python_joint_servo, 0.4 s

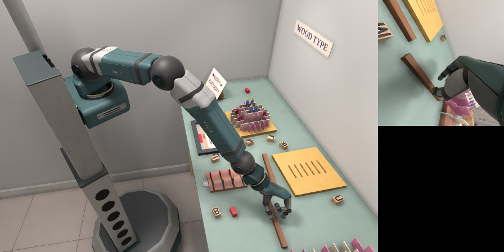R joints 68 77 65 -9 -39, 330 -679 46, -25 -38 -89, 79 -61 4, 14, tips 15 27 124, 15 67 126, 7 43 74. Torso joints 817. Base. Camera -128 -844 824, 44 61 -66, 79 -62 -5
arm.servo_j([1.180, 1.341, 1.140, -0.151, -0.677])
arm.gripper.move(0.014)
arm.move_thumb(0.015, 0.027, 0.124)
arm.move_index(0.015, 0.067, 0.126)
arm.move_middle(0.007, 0.043, 0.074)
torso.move(0.817)
base.move(0.000, 0.000, 0.000)

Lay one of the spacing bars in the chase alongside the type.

arm.servo_j([1.178, 1.415, 1.081, -0.166, -0.676])
arm.gripper.move(0.001)
arm.move_thumb(0.015, 0.038, 0.124)
arm.move_index(0.015, 0.061, 0.126)
arm.move_middle(0.006, 0.044, 0.074)
